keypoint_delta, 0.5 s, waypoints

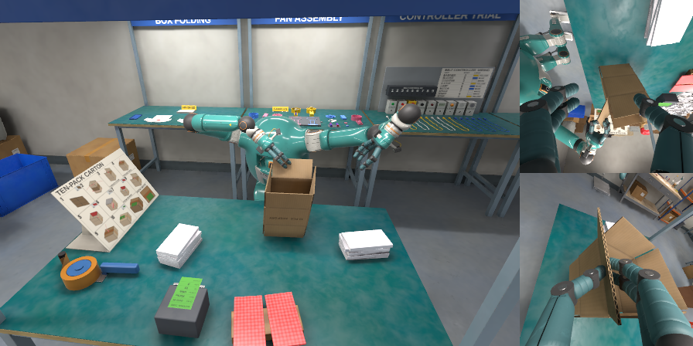R 103 486 1009, 69 58 -42, -13 -48 -87, 0, tips 0 -7 145, 12 7 147, -12 7 146. L 392 457 965, -57 82 8, -14 0 -99, 79, tips 0 49 146, 12 -47 147, -12 -47 147. Base. Camera 765, -1 46 89, 100 1 0

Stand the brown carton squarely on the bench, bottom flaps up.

R488531542505501511508501511t500519491i500478488m500481489 L500500500499500495500500504t500500500i500500500m500500500 B500500500
